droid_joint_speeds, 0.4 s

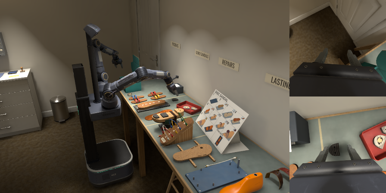R joints 20 52 37 73 111 -50 38, 682 -237 918, 46 -4 -89, -6 -100 1, 64. L joints 39 -2 -4 107 148 -34 27, 337 565 1020, 30 40 -87, 81 -59 0, 65. Torso joints 489. Base. Camera -236 -1995 1759, 30 87 -40, 94 -34 -4

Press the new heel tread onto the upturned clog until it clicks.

[-0.02, 0.09, -0.02, 0.04, -0.06, 0.09, 0.01, 0.42, 0.00, 0.00, 0.00, 0.00, 0.00, 0.00, 0.00, 0.41, 0.000, 0.000, 0.000, 0.000]
